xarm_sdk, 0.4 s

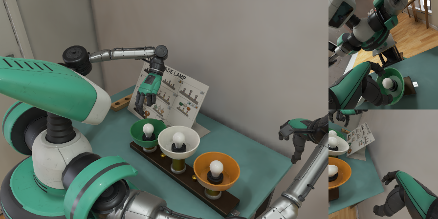R 535 -431 272, 10 10 -99, 70 70 15, 70, tips 15 5 124, 23 90 125, 6 89 125, -10 40 66, -21 39 60. L 443 104 211, -3 -1 -100, 96 28 -3, 62, tips 15 -8 125, 24 -85 126, 6 -85 125, -10 -40 66, -21 -39 59. Base. Camera -134 -595 823, 57 59 -57, 71 -70 -1
right.set_servo_cartesian([535.0, -430.7, 272.3, 171.6, -0.1, 135.2])
right.set_gripper_position(619)
right.move_thumb(14.7, 4.7, 124.2)
right.move_index(23.5, 89.7, 124.9)
right.move_middle(6.0, 89.3, 125.1)
right.move_ring(-9.6, 39.9, 66.0)
right.move_little(-21.1, 38.8, 59.7)
left.set_servo_cartesian([442.8, 103.9, 211.1, -178.4, 0.2, 106.5])
left.set_gripper_position(550)
left.move_thumb(15.5, -8.1, 124.7)
left.move_index(23.9, -85.4, 125.6)
left.move_middle(6.3, -85.1, 125.3)
left.move_ring(-9.7, -40.0, 65.7)
left.move_little(-21.5, -38.8, 59.4)
base.move(0.0, 0.0, 0.0)

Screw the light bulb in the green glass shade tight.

right.set_servo_cartesian([535.7, -430.8, 273.4, 171.7, 0.1, 135.1])
right.set_gripper_position(618)
right.move_thumb(14.9, 4.7, 124.3)
right.move_middle(6.1, 89.2, 125.1)
right.move_ring(-9.7, 40.0, 65.9)
right.move_little(-20.8, 38.8, 59.7)
left.set_servo_cartesian([477.7, 153.8, 238.5, -175.8, 0.2, 139.8])
left.move_thumb(15.3, -8.1, 124.7)
left.move_index(24.0, -85.3, 125.6)
left.move_middle(6.1, -85.7, 125.7)
left.move_ring(-9.8, -40.1, 65.2)
left.move_little(-21.3, -38.7, 59.4)
